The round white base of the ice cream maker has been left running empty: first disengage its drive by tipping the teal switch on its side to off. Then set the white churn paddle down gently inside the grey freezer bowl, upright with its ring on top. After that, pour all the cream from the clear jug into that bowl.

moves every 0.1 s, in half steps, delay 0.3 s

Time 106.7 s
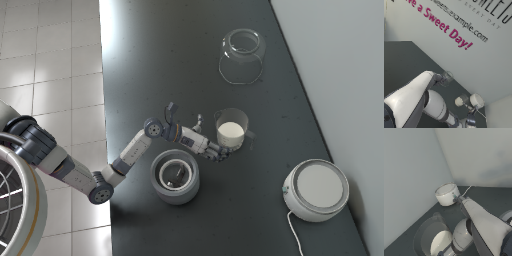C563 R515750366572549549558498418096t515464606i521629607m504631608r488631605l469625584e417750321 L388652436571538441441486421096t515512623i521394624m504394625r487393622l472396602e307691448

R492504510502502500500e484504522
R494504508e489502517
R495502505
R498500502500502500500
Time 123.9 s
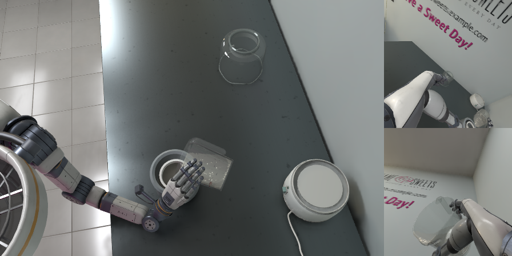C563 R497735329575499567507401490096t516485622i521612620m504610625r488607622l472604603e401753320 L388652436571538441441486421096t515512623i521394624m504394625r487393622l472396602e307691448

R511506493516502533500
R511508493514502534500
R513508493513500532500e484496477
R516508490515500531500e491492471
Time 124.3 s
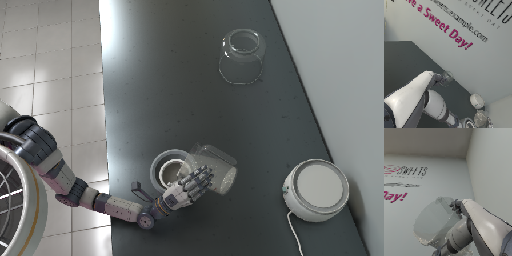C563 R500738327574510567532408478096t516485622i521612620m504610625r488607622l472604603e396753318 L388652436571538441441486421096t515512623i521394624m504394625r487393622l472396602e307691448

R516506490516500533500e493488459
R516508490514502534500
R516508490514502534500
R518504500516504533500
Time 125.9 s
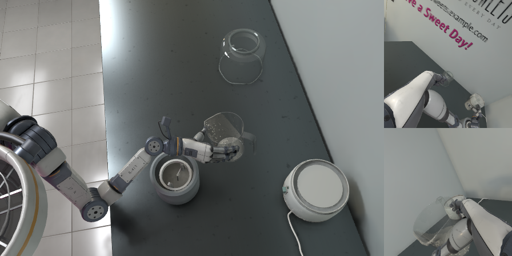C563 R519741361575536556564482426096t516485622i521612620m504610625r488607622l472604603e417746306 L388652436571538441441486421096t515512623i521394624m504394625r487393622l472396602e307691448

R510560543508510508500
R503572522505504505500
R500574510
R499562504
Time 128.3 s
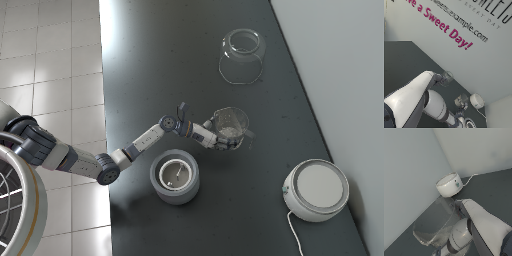C563 R524769378577542548553500415096t516485622i521612620m504610625r488607622l472604603e421749335 L388652436571538441441486421096t515512623i521394624m504394625r487393622l472396602e307691448

hold
R500500500t497520503i500478505m500484502r501493502
Rt498509502i500490503m500491501r500497501
Rt500499500i500501500m500501500r500501500
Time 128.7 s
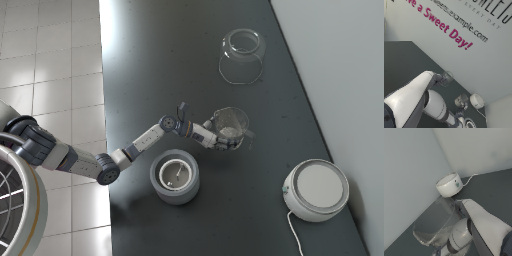C563 R524769378577542548553500415096t516485622i521612620m504610625r488607622l472604603e421749335 L388652436571538441441486421096t515512623i521394624m504394625r487393622l472396602e307691448

Rt500497499i500502499m500502499r500502499l500502499
Rt500496497i500503497m500503497r500503498l500504497
Rt500493495i500509492m500509492r500511492l500512491
Rt504490492i500509493m500509492r500507494l500511491
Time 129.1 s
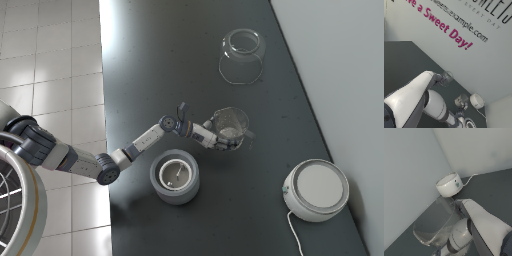C563 R524769378577541548553500415096t516482621i521615619m504612625r488609622l472604603e421749335 L388652436571538441441486421096t515512623i521394624m504394625r487393622l472396602e307691448

Rt499494496i500503499m500506495r500507495
Ri500498503m500501499r500504497l500504496
Rt497500500
Ri500498501
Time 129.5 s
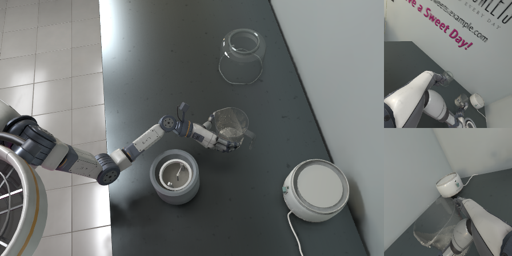C563 R524769378577541548553500415096t518473615i521623612m504621617r488617615l472613596e421749335 L388652436571538441441486421096t515512623i521394624m504394625r487393622l472396602e307691448

hold
hold
R488484492
R476468483
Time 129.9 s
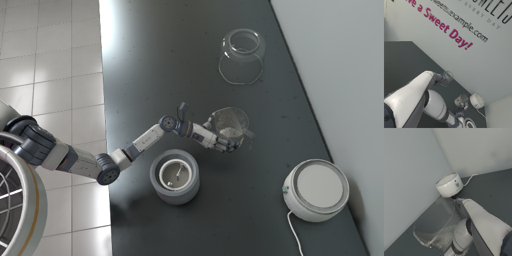C563 R524769378577541548553500415096t515473614i521620615m504621617r488621613l473614595e421749335 L388652436571538441441486421096t515512623i521394624m504394625r487393622l472396602e307691448

R466456477
R464448475500502498500
R466444477l499503497
R470442478e488504476
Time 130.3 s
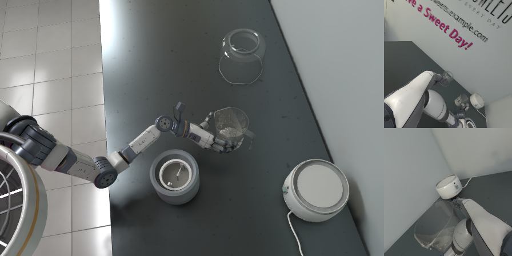C563 R521764376577542548553500415096t515473614i521620615m504621617r488621613l473614595e419750333 L388652436571538441441486421096t515512623i521394624m504394625r487393622l472396602e307691448

R478430483e500500482
R483418488e509496496
R490414490e518494506
R492420494e525492511
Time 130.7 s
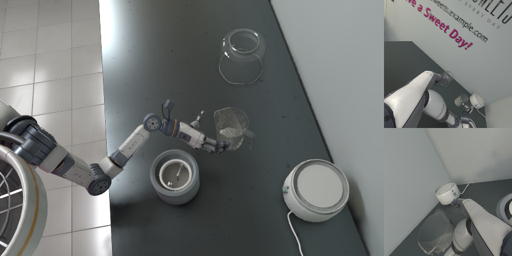C563 R513751371578541547552499415096t515473614i521620615m504621617r488621613l473614595e414751327 L388652436571538441441486421096t515512623i521394624m504394625r487393622l472396602e307691448

R495438497l499503497e523492511
R497458497
R500478498
hold
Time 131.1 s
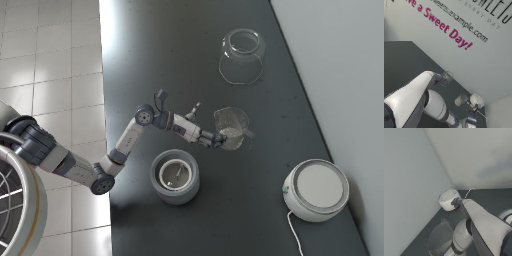C563 R511735370578541548553499415096t515473614i521620615m504621617r488621613l472614595e418750328 L388652436571538441441486421096t515512623i521394624m504394625r487393622l472396602e307691448

hold
hold
hold
hold
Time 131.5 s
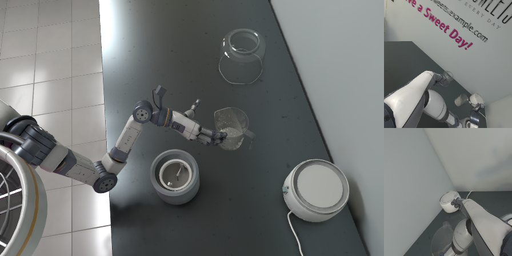C563 R510730369578541548553499415096t515473614i521620615m504621617r488621613l472614595e420749329 L388652436571538441441486421096t515512623i521394624m504394625r487393622l472396602e307691448

hold
hold
hold
hold
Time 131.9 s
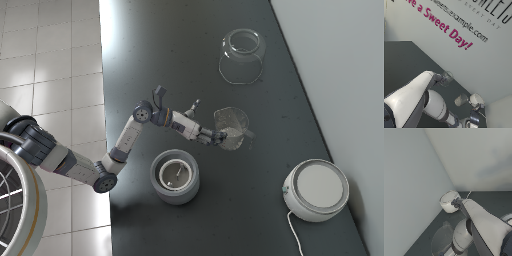C563 R510730369578541548553499415096t515473614i521620615m504621617r488621613l472614595e420749329 L388652436571538441441486421096t515512623i521394624m504394625r487393622l472396602e307691448

hold
hold
hold
hold
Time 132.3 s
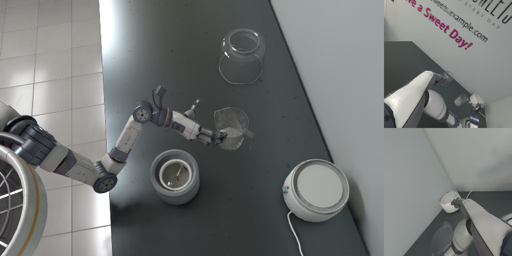C563 R510730369578541548553499415096t515473614i521620615m504621617r488621613l472615594e420749329 L388652436571538441441486421096t515512623i521394624m504394625r487393622l472396602e307691448

hold
hold
hold
hold
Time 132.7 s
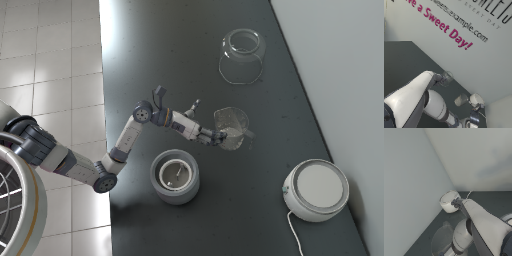C563 R510730369578541548553499415096t515473614i521620615m504621617r488621613l472615594e420749329 L388652436571538441441486421096t515512623i521394624m504394625r487393622l472396602e307691448

done
